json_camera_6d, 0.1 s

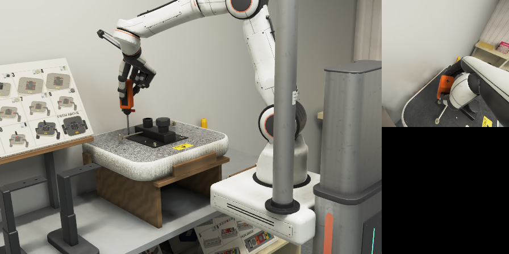R -243 -131 1671, -34 84 43, 47 -24 85, 35, tips 14 38 175, 35 92 178, 10 97 179, -14 61 79, -31 60 72. Base. Camera 748, -3 -96 -27
{"arm": {"position": [-0.243, -0.131, 1.671], "rotation": [-0.816, -0.488, 0.310, 0.469, -0.245, 0.848], "gripper": 0.035, "thumb": [0.014, 0.038, 0.175], "index": [0.035, 0.092, 0.178], "middle": [0.010, 0.097, 0.179], "ring": [-0.014, 0.061, 0.079], "little": [-0.031, 0.060, 0.072]}, "base": [0.000, 0.000, 0.000]}

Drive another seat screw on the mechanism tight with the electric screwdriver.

{"arm": {"position": [-0.241, -0.131, 1.672], "rotation": [-0.808, -0.492, 0.324, 0.487, -0.250, 0.837], "gripper": 0.020, "thumb": [0.030, 0.077, 0.163], "index": [0.031, 0.073, 0.172], "middle": [0.008, 0.075, 0.169], "ring": [-0.014, 0.061, 0.079], "little": [-0.031, 0.060, 0.072]}, "base": [0.000, 0.000, -0.001]}
